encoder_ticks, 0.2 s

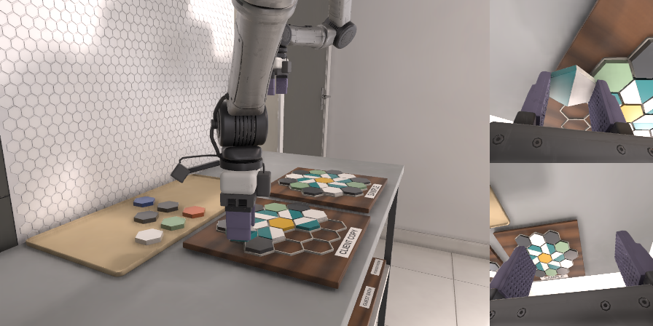R joints 14 57 -64 137 35 -88 71, 230 -230 266, 0 0 -100, 0 -100 0, 94. L joints -42 53 -33 104 11 -42 71, 27 378 65, 0 0 -100, 35 -94 0, 47. Torso joints 678. Base. Camera -243 872 309, 46 -86 -23, -88 -47 0
2209,2693,1319,3603,2447,1049,2860,94,1567,2651,1676,3236,2178,1574,2856,47,678,0,0,2048

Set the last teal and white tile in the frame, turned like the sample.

2208,2693,1319,3602,2446,1050,2859,94,1556,2611,1635,3258,2084,1540,2826,37,678,0,0,2048
